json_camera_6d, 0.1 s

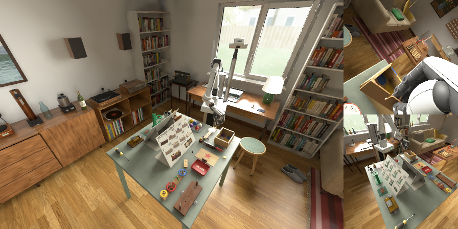R 470 90 1471, -4 94 35, 91 18 -37, 0, tips 20 57 176, 34 74 178, 8 76 177, -15 61 80, -31 60 72. Base. Camera 1064, -1 -83 -56
{"arm": {"position": [0.470, 0.090, 1.471], "rotation": [0.411, -0.302, 0.860, 0.911, 0.177, -0.373], "gripper": 0.000, "thumb": [0.020, 0.057, 0.176], "index": [0.034, 0.074, 0.178], "middle": [0.008, 0.076, 0.177], "ring": [-0.015, 0.061, 0.080], "little": [-0.031, 0.060, 0.072]}, "base": [0.000, 0.000, 0.000]}

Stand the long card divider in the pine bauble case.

{"arm": {"position": [0.501, 0.109, 1.445], "rotation": [0.390, -0.324, 0.862, 0.921, 0.163, -0.355], "gripper": 0.000, "thumb": [0.024, 0.079, 0.167], "index": [0.031, 0.062, 0.173], "middle": [0.008, 0.065, 0.171], "ring": [-0.014, 0.061, 0.080], "little": [-0.031, 0.059, 0.072]}, "base": [0.000, 0.000, 0.000]}
